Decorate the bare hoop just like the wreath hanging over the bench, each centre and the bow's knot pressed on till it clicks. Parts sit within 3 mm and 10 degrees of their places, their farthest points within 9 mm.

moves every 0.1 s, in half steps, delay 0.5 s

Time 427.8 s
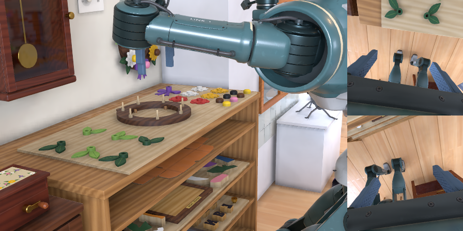C517 R571563614500600499559500581110e643487622 L486562554500600500559500581110e480525481

hold
B501499499
B505495496
B511490492
B517484487
B521479483
B525475479
B529472476
B533468474
B536465472
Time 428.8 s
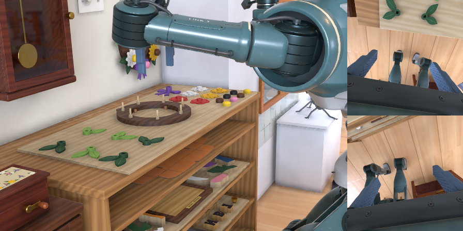C517 R572563617500600499560500580110e644487624 L486562557500600500560500580110e479525485

B538463470
B538462468
B539461468
B539461468
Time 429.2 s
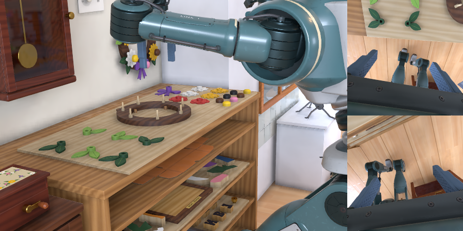C517 R576563633500600499565500576110e648487635 L487562579500600500564500576110e475525507

B538462469
B536464471
B534467473
B531470475
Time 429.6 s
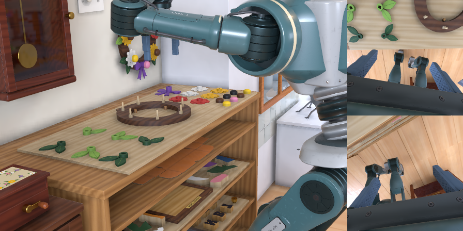C517 R583563656500600499571500570110e655487653 L490562610500600500571500570110e472525540

B528473477
B524477481
B519482485
B514486489
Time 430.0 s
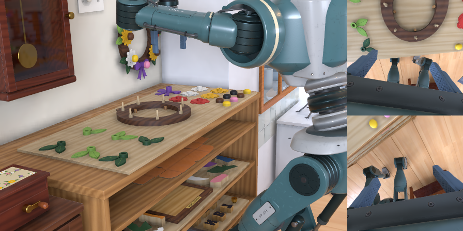C517 R593563680500600499577500563110e665487670 L496562643500600500577500564110e472525574

B509491492
hold
hold
hold
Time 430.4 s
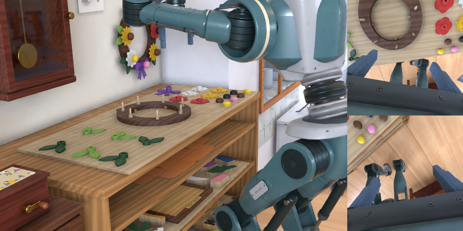C517 R602563697500600499581501558110e673487682 L503562667500600500581500558110e473525600

hold
hold
hold
hold
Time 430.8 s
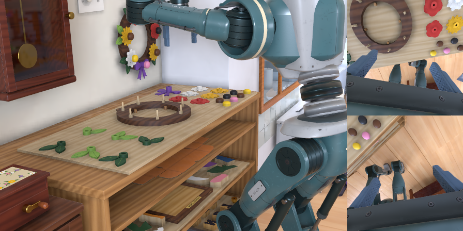C517 R606563703500600499583501556110e676487686 L505562675500600500583500556110e475525609

L493508484500500500460
L486518463500500500460
L473530435500496500460
L466538417500490500460
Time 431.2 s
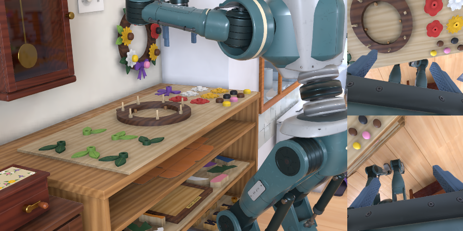C517 R605563702500600499583500556110e676487685 L505562674500600500583500556110e474525608

L462544408500480500460
L462544408500472500462
L464542411500466500500
L466540417498462500500
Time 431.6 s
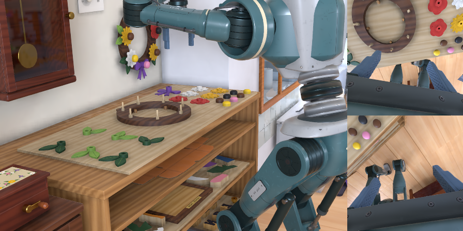C517 R605563703500600499583500556110e676487685 L503564669500600500583500556092e473526605

L469538419498460500500
L469536421500462500500
L469536421500462500500
L469538421500462500500
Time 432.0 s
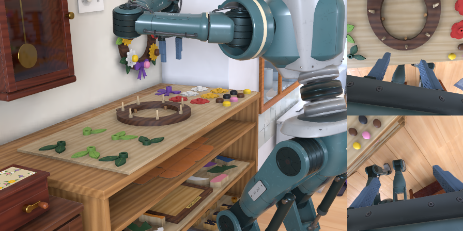C517 R605563702500600499583500556110e676487685 L495573650500600501572500569056e467532584

L469538421500462500500
L469536421498462500500
L469536421498460498500
L467538421500460500500
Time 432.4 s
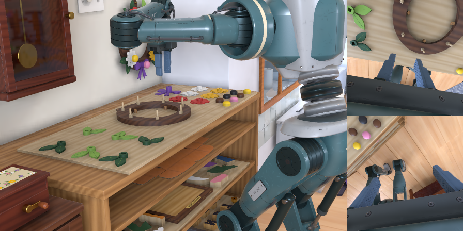C517 R605563703500600499583500556110e676487685 L489582633500600501550500587040e467536564

L469538421500462500500
L469536421500462500500e553500428
L469536421500462500500e553500436
L469536421500462500500e556500442
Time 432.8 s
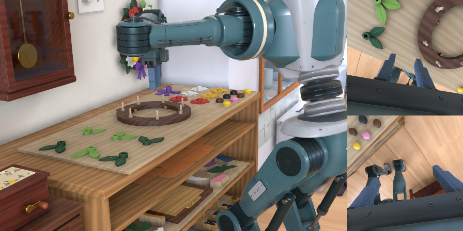C517 R605563702500600499583500556110e676487685 L482590616500600500523500597040e474539544

L469536421500462502500
L469538421498462500500
L464540415498464500500
L464542409500466500500e551496466
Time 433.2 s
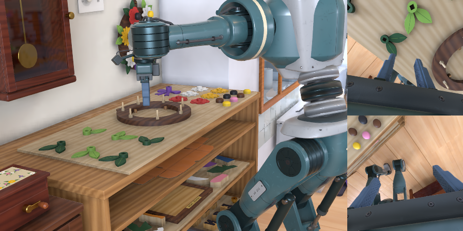C517 R605563703500600499583500556110e676487685 L475598599500600501494500600040e485538527

L464544407500474502500e549498468
L464542409500482502500e541500476
L471534427
L482522451
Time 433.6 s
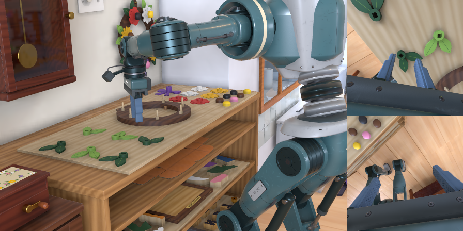C517 R605563702500600499583500556110e676487685 L468606583500600500467500594040e496538516

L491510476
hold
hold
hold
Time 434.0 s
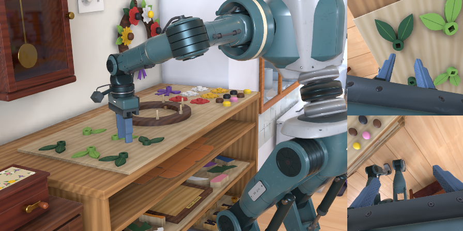C517 R605563702500600499583500556110e676487685 L461615563500600501451499587040e506537509

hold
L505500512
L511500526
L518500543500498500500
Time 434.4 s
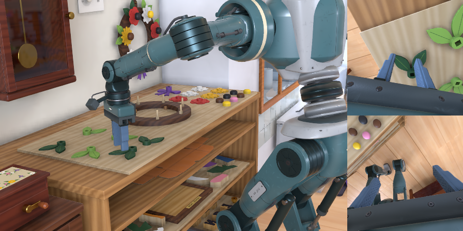C517 R605563703500600499583500556110e676488685 L459617559499600501451499587040e508536508

L524500555
L522500549
L515500531
L509500516
hold
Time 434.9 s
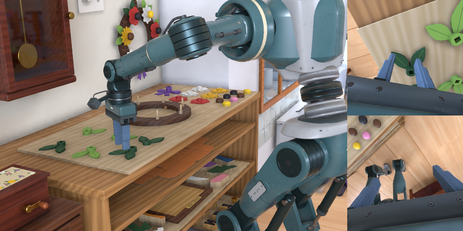C517 R605563702500600499583500556110e676488685 L460617561499600501451499587040e507536508

hold
hold
L502514498500500498500
L504528496e496506500
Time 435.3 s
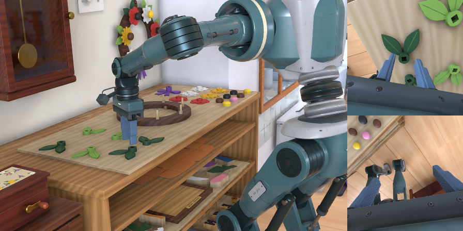C517 R605563703500600499583500556110e676488685 L464617571499600500450499587040e503536511

L504532498
L500524500
L500514500
hold
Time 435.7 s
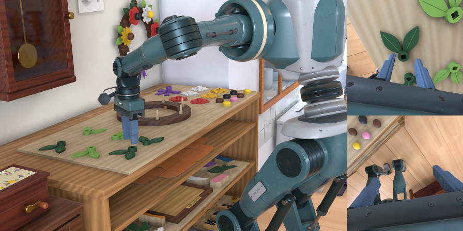C517 R605563703500600499583500556110e676488685 L465617571500600500450499587040e502536511

hold
L500500500500502500460
hold
L500500500500500500500
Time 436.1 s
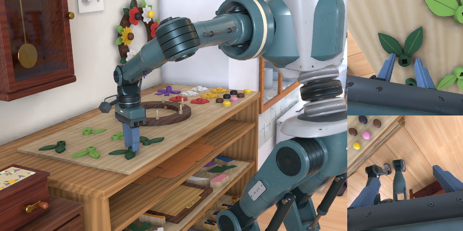C517 R605563702500600499583500556110e676487686 L465623571500600500450500587040e501537512

hold
hold
hold
hold
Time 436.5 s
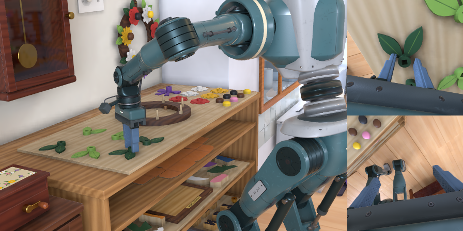C517 R605563702500600499583500556110e676487685 L465623571500600500451500587032e501537512

hold
L500482500
L498464506
L495450532500504500500
L491446560500508500500
L488458583500518500500
L484476595500526500500
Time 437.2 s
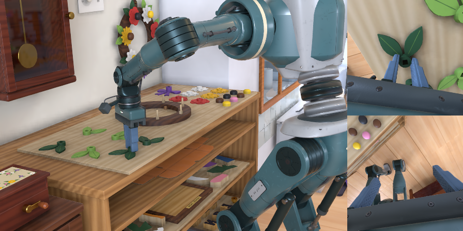C517 R605563703500600499583500556110e676487685 L465623571500600500450500587025e501537513

L484488601500532500500
L484492601500534500500
L484492599500536500500
L484492599500536500500
